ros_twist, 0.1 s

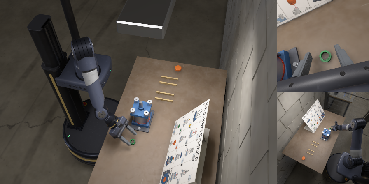R 462 -379 41, 71 -13 -69, -18 -98 0, 58. Base. Camera 755 -1036 1345, -21 58 -78, 96 27 -5

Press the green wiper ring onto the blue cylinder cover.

twist: {linear: {x: 0.001, y: -0.002, z: -0.058}, angular: {x: 0.00, y: 0.00, z: 0.00}}
gripper: {position: 0.058}
cmd_vel: {linear: {x: 0.000, y: 0.000}, angular: {z: 0.00}}
